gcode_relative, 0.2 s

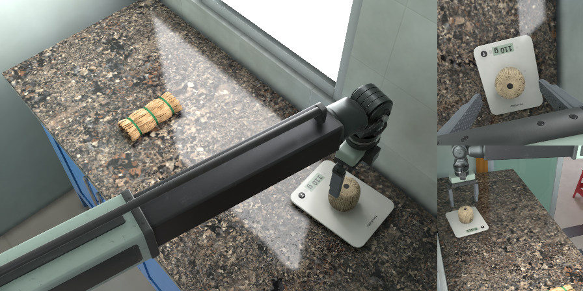R 566 -732 137, 0 0 -100, 79 -62 0, 110. Camera -124 -522 1177, 59 8 -80, 8 -100 -4

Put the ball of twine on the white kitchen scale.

M2
